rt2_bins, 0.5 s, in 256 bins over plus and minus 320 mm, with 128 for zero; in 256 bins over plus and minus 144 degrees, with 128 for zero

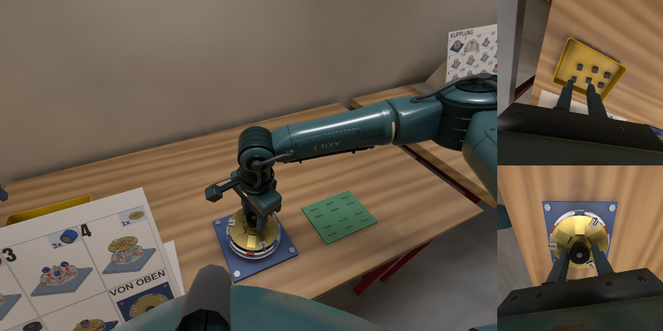R 398 -63 100, 0 0 -100, 88 48 0, 43. L 478 492 167, 2 0 -100, 44 -90 0, 26. Base. Head -8 45. Camera 110 -11 566, 70 -10 -71, -14 -99 0

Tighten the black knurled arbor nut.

0 128 128 128 128 128 184 156 128 128 128 128 128 128 195 128 128 128 128 128
